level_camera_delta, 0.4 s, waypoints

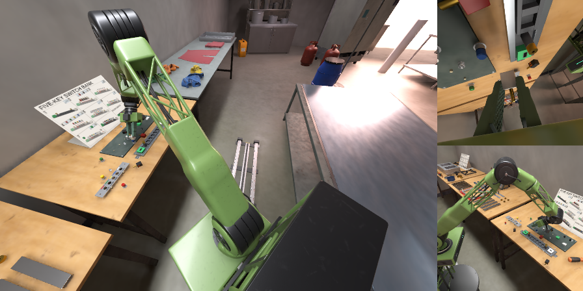R -509 595 613, 1 69 -72, 99 -13 -11, 21. Base. Camera 676, 0 74 68, 100 0 0

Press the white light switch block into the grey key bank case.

R499500499500500500492 B538444439
